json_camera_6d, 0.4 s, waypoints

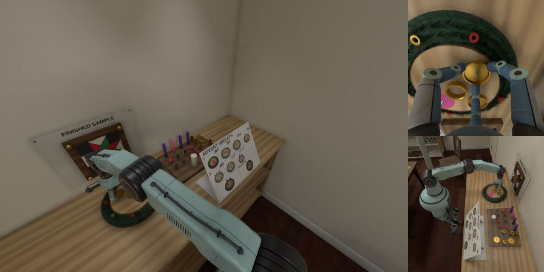R -452 298 814, -1 80 60, -23 -59 77, 47, tips 0 -30 146, 27 16 146, -29 16 147. Base. Camera 782, 0 -80 -60
{"arm": {"position": [-0.452, 0.298, 0.814], "rotation": [-0.974, 0.129, -0.186, -0.226, -0.591, 0.774], "gripper": 0.047, "thumb": [0.000, -0.030, 0.146], "index": [0.027, 0.016, 0.146], "middle": [-0.029, 0.016, 0.147]}, "base": [0.000, 0.000, 0.000]}

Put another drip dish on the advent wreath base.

{"arm": {"position": [-0.452, 0.298, 0.814], "rotation": [-0.974, 0.136, -0.180, -0.226, -0.582, 0.781], "gripper": 0.053, "thumb": [0.000, -0.034, 0.147], "index": [0.031, 0.018, 0.146], "middle": [-0.032, 0.018, 0.147]}, "base": [-0.001, 0.000, 0.000]}
